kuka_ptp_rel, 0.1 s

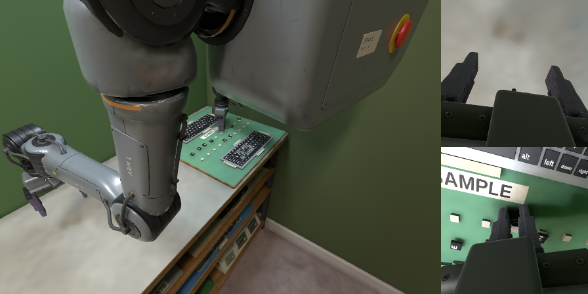R joints 24 6 4 57 -26 -81 -17, 550 -295 29, 0 0 -100, 60 -80 0, 15. L joints 5 2 22 94 1 -100 -23, 433 409 104, 0 0 -100, 0 -100 0, 94. Torso joints 594. Base. Camera -187 342 606, 62 -53 -58, -65 -76 0

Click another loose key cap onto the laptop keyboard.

R: PTP_REL {A1 -0.82, A2 -0.54, A3 0.93, A4 2.33, A5 -0.01, A6 -1.69, A7 0.99}
R: GRIP(7.8)
